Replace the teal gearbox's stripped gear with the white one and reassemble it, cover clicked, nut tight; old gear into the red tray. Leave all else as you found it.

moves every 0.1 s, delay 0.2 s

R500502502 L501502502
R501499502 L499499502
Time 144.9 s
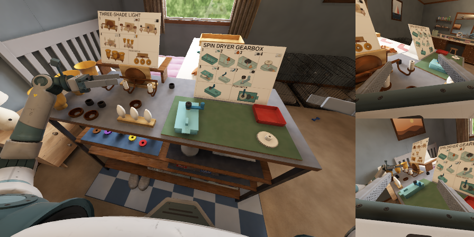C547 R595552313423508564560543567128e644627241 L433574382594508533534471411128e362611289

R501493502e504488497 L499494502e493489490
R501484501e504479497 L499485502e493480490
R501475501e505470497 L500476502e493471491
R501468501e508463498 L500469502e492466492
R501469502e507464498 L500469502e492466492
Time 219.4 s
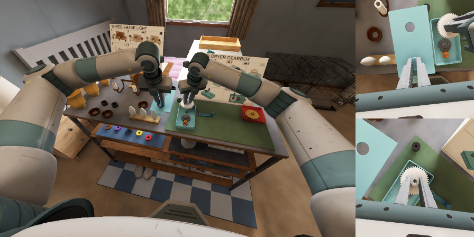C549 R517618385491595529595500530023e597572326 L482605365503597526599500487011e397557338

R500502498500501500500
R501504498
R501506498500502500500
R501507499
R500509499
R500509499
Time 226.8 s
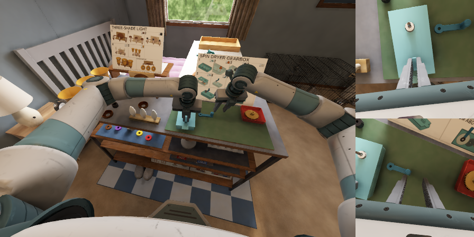C548 R562621371499594534600500501043e633576305 L515630361504597525599500487011e428572347

hold
L500505498499500500500
L500498499501500500500
L500495499
L500493498
hold
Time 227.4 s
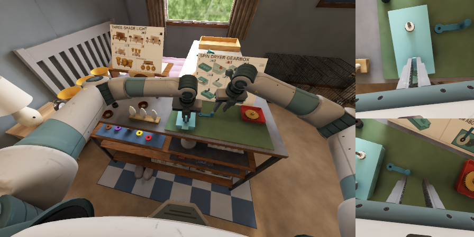C548 R562621371499594533600501501043e633576304 L515629361504597525599500487011e428571347

hold
L499497499
hold
hold
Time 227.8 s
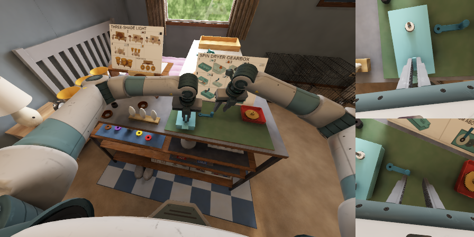C549 R562620371499594533600501501043e632575304 L514628360503597525599500487011e428571346

hold
L500502499
L500504499
L499505499
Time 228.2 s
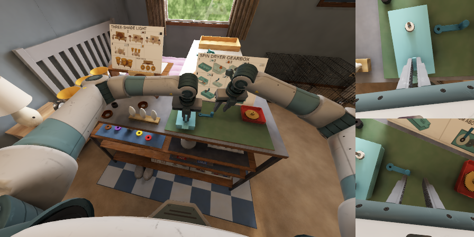C549 R562621371499594533600501501043e633575304 L514628360504597525599500487011e428570346

L499504499
hold
L499501499501500500527
hold
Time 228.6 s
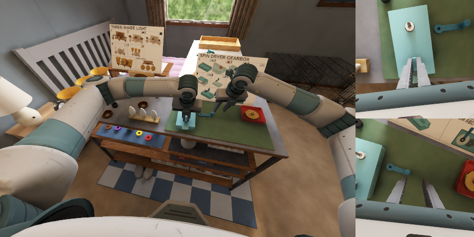C549 R562621371499594533600501501043e633575304 L515629360504597525599500487011e428571346

hold
hold
hold
hold
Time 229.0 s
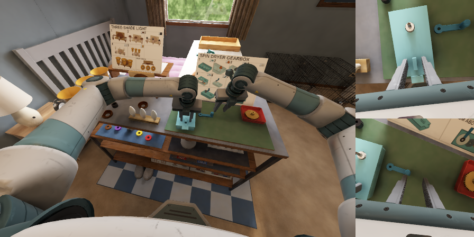C549 R562621371499594533600501501043e633575304 L514629360504597526599500487038e428571346

hold
R493503500501495500500 L499488498499499500500
R488505500502490500500 L499475501499497500510e502482503
R484507501502487500500 L497465513497494499500e501476503
R484507501502486500500 L495466529495491499500e500475503
R488505501502490500500 L491478545494488499500
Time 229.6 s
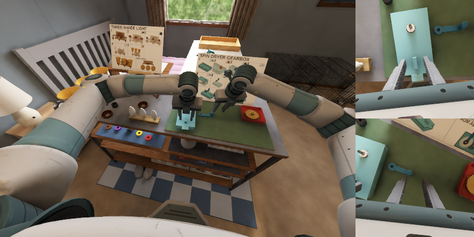C549 R560621371497594534600500507043e632576304 L514625361503597525599500489048e428570347

L489490557493487499500
L488499563493486499500
L488502566493486499500
L488503566494486499500
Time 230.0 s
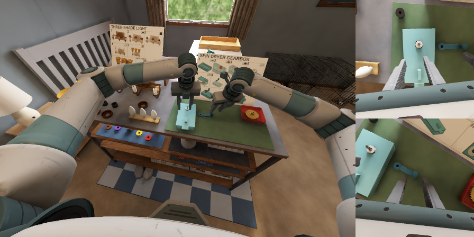C549 R556623372493593535598500518043e632577304 L512618375501598518600499501048e428563347

L488504566494486499500
L488508563494484499500
L489513557493482499500
L491516546493482499500
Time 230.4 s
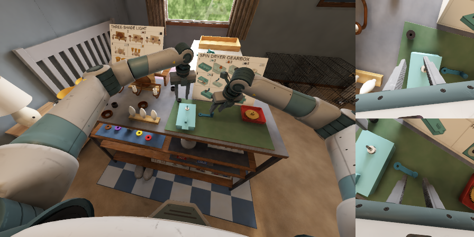C549 R556623372493593536598500518043e632577304 L509619396500600510599499517048e434562348

L493516534494484499500
L496511519
L497507509499495500500
L498503502
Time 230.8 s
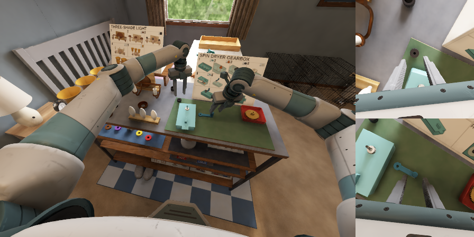C549 R556623372493593536598500518043e632577304 L506623411500600500594500535048e446561348

hold
hold
hold
hold
hold
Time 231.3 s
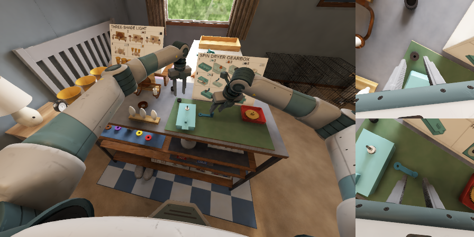C549 R556623372493593536598500518043e632577304 L506624412500600500593500538048e449562348

hold
L499501498
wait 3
R498511503 L499511498
R498520507 L499522498
R497528509 L498531498
R497529510e493509503 L498533499
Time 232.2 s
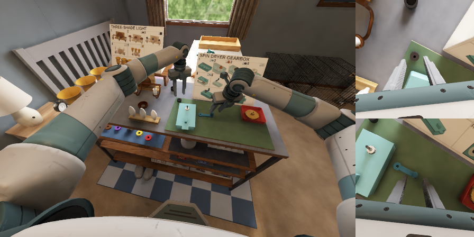C549 R556624372493593536598500518043e632577304 L506625412500600500593500538048e449562348

R497527509e494509502 L499530499
R497522507 L499525499
R498515504 L499516499
hold
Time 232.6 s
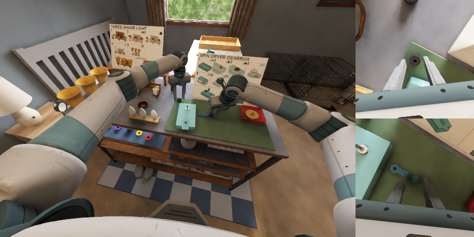C549 R555633375493593535598500518043e630581304 L506636412500600500593500538048e449567348

hold
R499501499500500500460 L499501498500500500460
R499500499500500500460 L499500498500500500460
R499500499500500500460 L499500498500500500460
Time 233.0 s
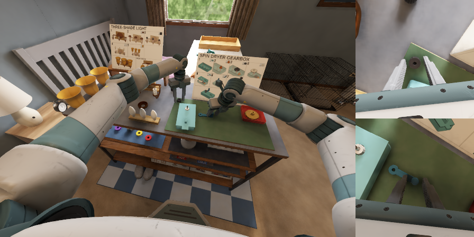C549 R555636376493593536598500518043e629583304 L506639412500600500593500538048e450570347

L499500499500500499490
L499500499500500499490
L499500499500500500490
hold
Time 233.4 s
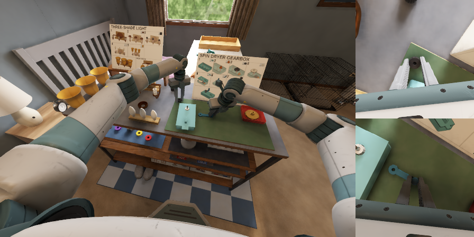C549 R555636376493593535598500518018e629583304 L506639412500600500593500538030e450570347

hold
hold
hold
hold
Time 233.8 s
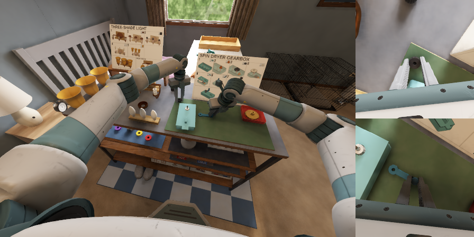C549 R555636376493593535598500518018e629583304 L506639412500600500593500538030e450570347

R500486499 L499490498
R499470499 L499478498
R493452501 L499463498
R484445502 L499452499
R465457506 L496447503
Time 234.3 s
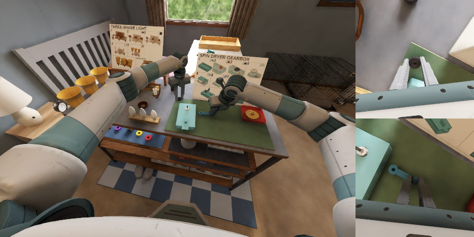C549 R555631376493593536598500518018e629581305 L505635412500600500593500538030e449568347

R450475509 L493449507
R444492510500501499500 L488462512
R450500510 L486477515
R467502506 L488490512
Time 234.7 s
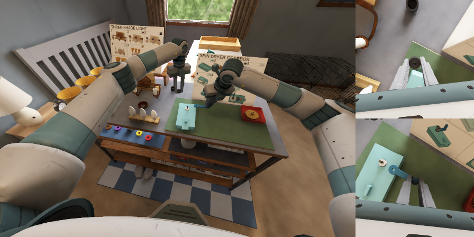C549 R545618379493593535598501518018e623574312 L505619414500600500593500538030e449560349

R482501502
L498499501
R498500499500500501500
hold
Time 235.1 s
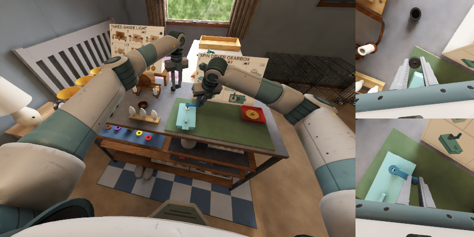C549 R534618381494593536599499517018e612574319 L501615418500600500593500538030e452555348

R500501499
R500502499 L499501499500489499500
R500503499 L499500498500470499500
R500505499 L499500498500452500500
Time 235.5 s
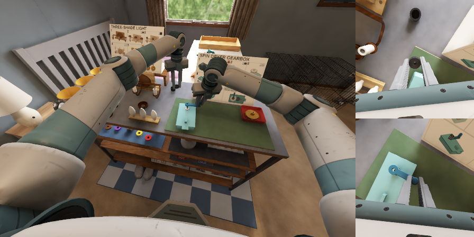C549 R534618381494593535599500517018e612574319 L501615418500600500593500538030e452555348

R500507500 L500500498500441500500
R500509499 L500501498500437500500
R500511499 L500501498500436500500
R500514499501500502500 L499500498500436500500
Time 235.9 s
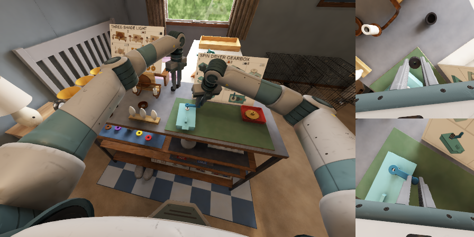C549 R534620381494593535599500517018e612575319 L501615418500600500563500578030e452555348

R501519499501500505500 L499500498500435500500
R501518499502500507500 L499500498500446500500
L499500498500465500500
R500506499
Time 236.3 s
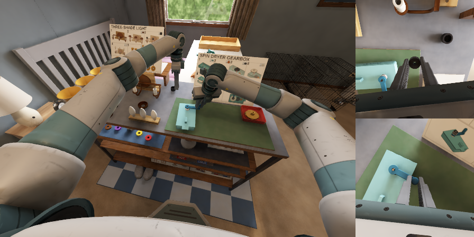C549 R534624381491593536599503517018e613578317 L501615418500600500497500600030e452556348

L499500498
hold
R499500499 L499501498500499500500
hold
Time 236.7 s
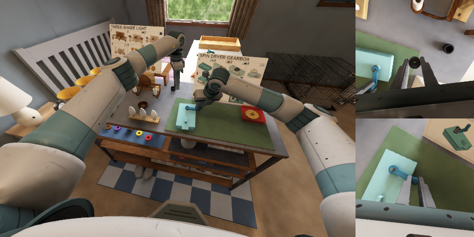C549 R534626381487592537598507517018e615581315 L501615418500600500475500597030e452556348

hold
R499500499500500500524
hold
hold
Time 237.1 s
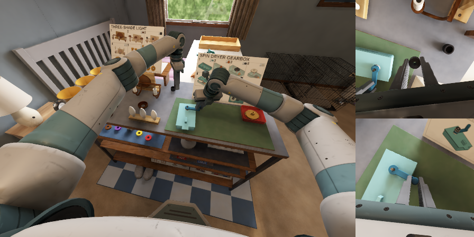C549 R534626381487592537598507517021e615581315 L501615418500600500475500597030e452556348

hold
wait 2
R500489499 L504501489500503500500
R502477498 L509502479500506500500
R510464494499502499500 L515504464500510500500
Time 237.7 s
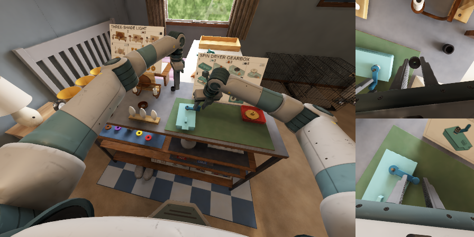C549 R534626381487592537598507517042e615581315 L501615418500600500475500597030e452556348

R522462488498504498500 L519505454500513500500
R536467481498507497500 L523506447499515500500
R548477476498508497500e531480484 L525507444499516500500e489518498
R556485472497509496500 L526508444499516500500e495518499
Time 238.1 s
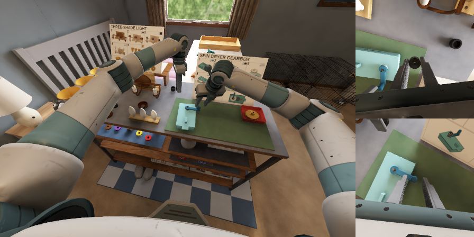C549 R537617380489592537599506515042e617576315 L505616409500600501483499599030e446559348

R557488472497510496500 L525510446499515500500e498515499
R549491475497509496500 L521511454499512500500e501512499
R538492480498507497500 L515512464499509499500
R523496487498504498500 L509509477
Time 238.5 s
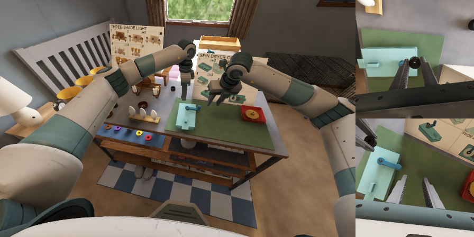C549 R553610372495594535600503506042e628570309 L513618392500600501501499600030e441564348

hold
L501502496499501500500
R500500499
hold
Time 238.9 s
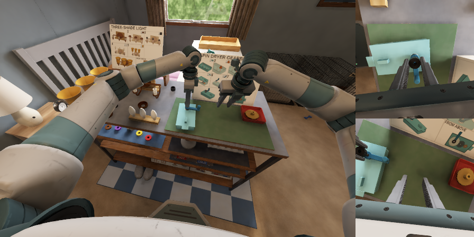C549 R563608367499594533600501500042e634568304 L517621384500600501508499600030e441567348

hold
hold
hold
hold
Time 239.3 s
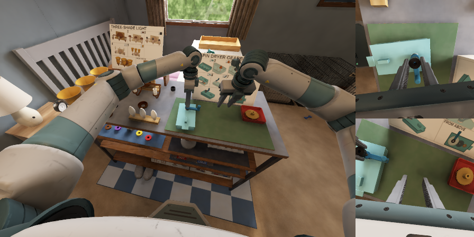C549 R563608367500594533600500500042e634568304 L518621383500600500509500600030e441567348

L499502499
L499504500
L499507500
L499509500
L500510499
L500511499500503500500
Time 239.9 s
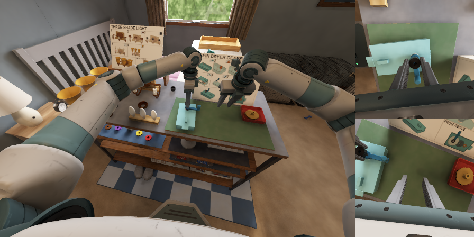C549 R563608367500594533600500500042e634568304 L517622384500600500509500600030e441567348

L499508499500522500500
L499505499500544500500
L499502499500561500500
L499502499500569500500
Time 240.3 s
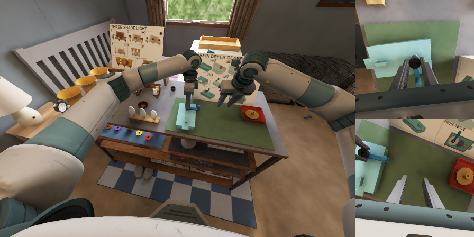C549 R563608367500594533600500500042e634568304 L518625384500600500514500599030e441569348

L499502499500571499500
L499502499500572499500
L499502499500573500500
L499502499500573500500
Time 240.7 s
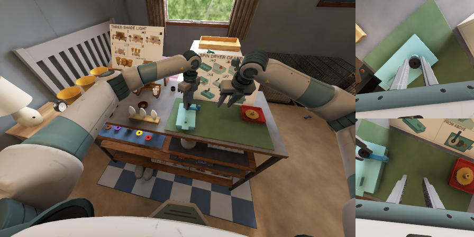C549 R563608367500594533600500500042e634568304 L518625384500600500575500566030e441567348

L499502499500573500500
L499502499500573500500
L499502499500573500500
L499502499500572500500
